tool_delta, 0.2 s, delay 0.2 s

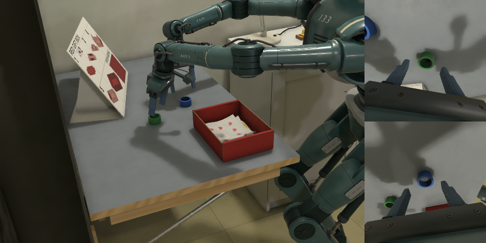R -40 641 1402, 10 95 -29, 94 1 35, 69. L -128 646 1268, -23 97 12, -41 1 -91, 70. Base. Camera 1488, -3 49 87, 100 7 0

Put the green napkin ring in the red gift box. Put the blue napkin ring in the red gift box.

R503499502500500500500 L499499501499500501500 B500500500
